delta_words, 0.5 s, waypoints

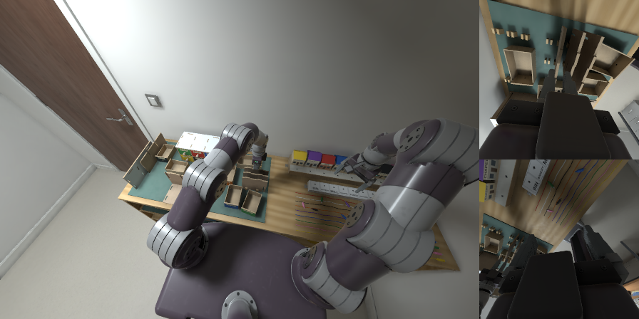R 459 600 330, -1 100 -1, 53 0 -85, 94. L 96 770 519, 0 100 0, -20 0 -98, 18. Base. Camera 965, 0 81 59, 100 0 0

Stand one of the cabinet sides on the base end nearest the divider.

R right 0 L left 6 down 55 away 5 cw 1 B500500500
